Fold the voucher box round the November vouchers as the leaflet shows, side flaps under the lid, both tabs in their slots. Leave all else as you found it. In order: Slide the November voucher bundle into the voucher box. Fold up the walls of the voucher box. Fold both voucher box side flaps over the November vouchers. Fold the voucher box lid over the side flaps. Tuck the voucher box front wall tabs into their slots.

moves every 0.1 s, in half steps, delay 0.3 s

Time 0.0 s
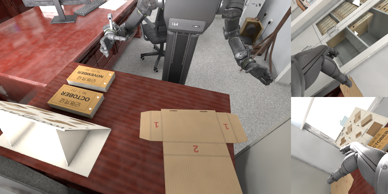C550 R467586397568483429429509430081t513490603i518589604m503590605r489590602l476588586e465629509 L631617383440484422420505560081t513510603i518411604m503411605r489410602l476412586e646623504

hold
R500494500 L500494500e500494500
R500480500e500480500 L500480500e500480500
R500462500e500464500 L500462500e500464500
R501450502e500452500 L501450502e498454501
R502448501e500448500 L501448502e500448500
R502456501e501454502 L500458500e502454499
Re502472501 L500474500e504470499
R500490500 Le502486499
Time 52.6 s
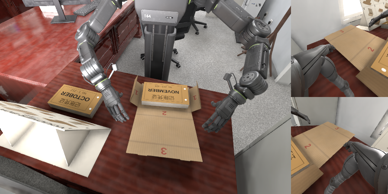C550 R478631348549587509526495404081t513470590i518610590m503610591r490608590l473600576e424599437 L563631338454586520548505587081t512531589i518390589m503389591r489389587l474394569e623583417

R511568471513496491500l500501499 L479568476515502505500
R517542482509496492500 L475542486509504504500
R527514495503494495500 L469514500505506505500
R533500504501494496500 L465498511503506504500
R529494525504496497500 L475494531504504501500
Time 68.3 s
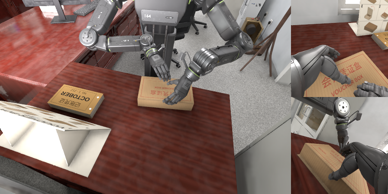C550 R522624391534583456522447418069t513498604i518581605m503580606r490581602l477580590e426602437 L524621362444576534522474594075t512504604i518416605m503417605r489417603l478423590e612597416

R385484494506498499500t500498500i499502500m500502500r500503500 L612498509473512497500t500501500i500499500m500498500r500498500l499496498
R384492492506498499500t500492497i500508497m500508498r500508498l500507495 L612506509473510495500t500507497i500492496m500493497r500493497l500496497
R384496490504498497500t500498499i500501500m500501500r500501500l500501500 L611512507473510495500t500502500i500499500m501500500r500500501l500499500
R384500488504498497500t500496498i500504498m500505498r500504499l500503498e445430584 L611518507473510495500t500505498i500495497m500496498r500496498l500495496
R390502489504498497500t500493496i500506496m500507496r500507497l500507495 L607518504475510497500t500505497i500494496m500494497r500495497
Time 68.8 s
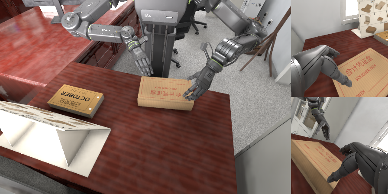C550 R500617391537584460523451416081t512491604i518587605m503587605r490588602l476586587e406588450 L546615362449583522529493595081t512511603i518412605m503411605r489410602l477412586e629588427

R421502493504498499500i500507496r500507496 L576514504481506498500r500494496l500494496
R458500496i500506496 Li500496498
R485500499i500504497
Ri500503497 L502500500500500498500l500499499
Rt500500499i500503497
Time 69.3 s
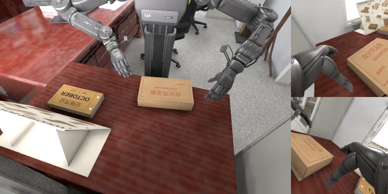C550 R477617389539585463524453415081t513482599i518593603m503596601r490596599l477594582e395574467 L568618363452587509536510593081t512518600i518404600m503403602r489403598l477407582e641577441

Ri500503497
Ri500503497
Ri500503497
Ri500503497
R502500502i500503497
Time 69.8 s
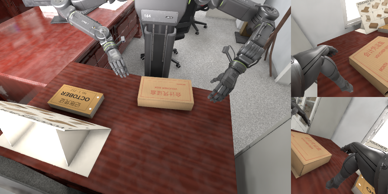C550 R475617389538585464524453415081t513481598i517594602m503598601r490598597l477595581e394573468 L570619362453588508536511593081t512519599i518403600m503402601r489402597l477406581e641577442

Ri500503497
Ri501503497
Ri501503497
Ri500503497
Ri500503497
Ri500503497
Ri500503497
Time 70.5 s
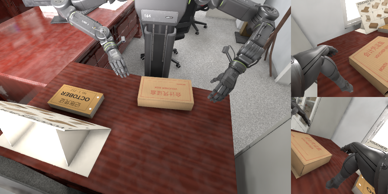C550 R476617389538585464524453415081t513481598i518594602m503598601r490598597l477595581e394573468 L570619362453588508536511593081t512519599i518403600m503402601r489402597l477406581e641577442

Ri500503497
Ri500503497
Ri501503497
Ri501503497
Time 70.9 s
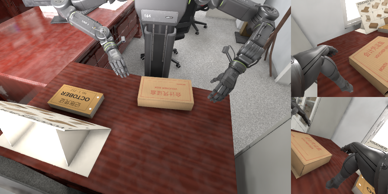C550 R476617389538585464524453415081t513481598i517594602m503598601r490598597l477595581e394573468 L570619362453588508536511593081t512519599i518403600m503402601r489402597l477406581e641577442

Ri500503497
Ri500503497
Ri500503497
Ri500503497
Ri500503497
Ri500503497
Ri501503497
Ri501503497
Ri500503497
Ri500503497
Ri500503497
Ri500503497
Ri500503497
Ri500503497
Ri500503497
Ri501503497
Ri501503497
Ri500503497
Ri500503497
Ri500503497
Ri500503497
Ri500503497
Ri500503497
Ri501503497
Ri501503497
done
